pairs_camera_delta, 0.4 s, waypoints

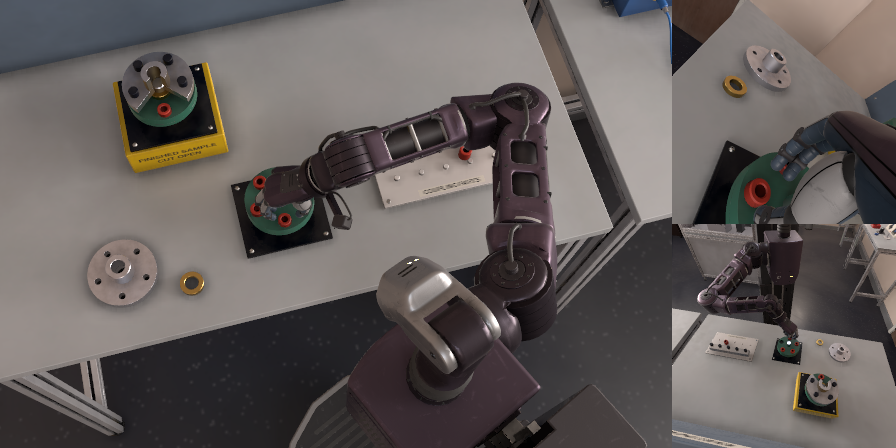R -81 -19 1347, -2 35 94, -100 -4 -1, 30, tips 13 18 104, 20 61 105, 5 61 105, -9 34 52, -18 33 47. Base. Camera 2195, 0 -36 -93

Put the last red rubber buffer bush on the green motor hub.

position x=+140 y=-64 z=+15 rotation rx=-0.6 ry=+4.3 rz=+9.2 grip=+1 thumb thumb_x=+0 thumb_y=+0 thumb_z=+0 index index_x=+0 index_y=+0 index_z=+0 middle middle_x=+0 middle_y=+0 middle_z=+0 ring ring_x=+0 ring_y=+1 ring_z=+2 little little_x=+0 little_y=+0 little_z=+2 | base forward=+0 left=+0 turn_left=+0.0
